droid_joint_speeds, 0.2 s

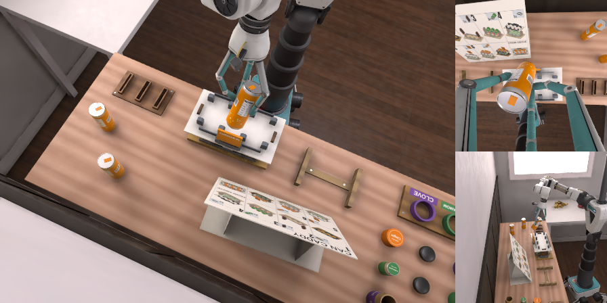R joints 112 53 -93 112 -85 92 12, 481 -178 328, 23 -1 -97, -67 -73 -15, 32, tips 0 -53 200, 6 4 196, -6 4 197. Torso joints 426. Base. Camera 871 -183 991, -35 1 -94, -18 98 7

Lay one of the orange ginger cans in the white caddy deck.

[-0.01, -0.36, 0.05, -0.05, -0.01, 0.05, -0.40, 0.90, 0.000, 0.000, 0.000, 0.000, 0.000, 0.000, 0.000, 0.000, 0.000, 0.000, 0.000, 0.000, 0.00]
